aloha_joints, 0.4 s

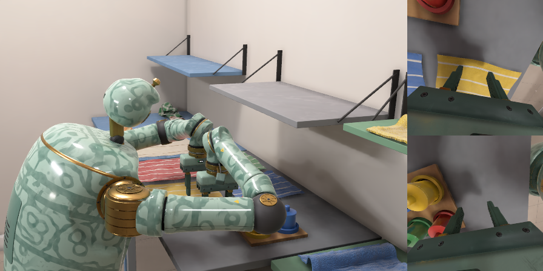R joints 109 27 -68 122 -135 139 139, 453 -85 846, -1 1 -100, -99 11 1, 55. L joints 113 29 -72 119 147 -133 44, 469 90 844, 0 -1 -100, -99 11 0, 55. Torso joints 93. Base. Camera -66 -1205 1408, 38 89 -26, 92 -39 1
[1.969, 0.505, -1.265, 2.083, 2.570, -2.313, 0.767, 0.50, 1.911, 0.471, -1.191, 2.123, -2.352, 2.424, 2.420, 0.50, 0.093, 0.000, 0.000, 0.000]

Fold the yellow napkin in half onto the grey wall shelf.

[1.965, 0.510, -1.262, 2.084, 2.567, -2.313, 0.763, 0.50, 1.913, 0.465, -1.193, 2.119, -2.353, 2.425, 2.420, 0.50, 0.093, 0.000, 0.022, 0.000]
